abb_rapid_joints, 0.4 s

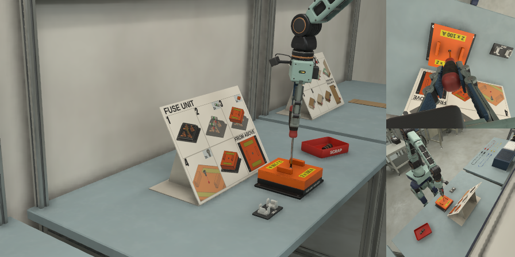R joints 5 16 -6 115 4 47 138, 454 -67 218, 4 1 -100, -49 87 -1, 28. Torso joints 443. Base. Camera -148 1289 610, 56 -78 -29, -81 -59 2
MoveAbsJ [4.8,16.4,-5.6,115.1,3.7,46.6,138.2], vmax, fine, tool0;
g_MoveTo 28.1;
Set_torso [443.0];
Set_base [0.0,0.0,0.0];

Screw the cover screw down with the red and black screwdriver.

MoveAbsJ [9.1,15.6,-1.0,113.9,2.6,49.4,108.8], vmax, fine, tool0;
g_MoveTo 19.1;
Set_base [0.1,0.1,0.0];
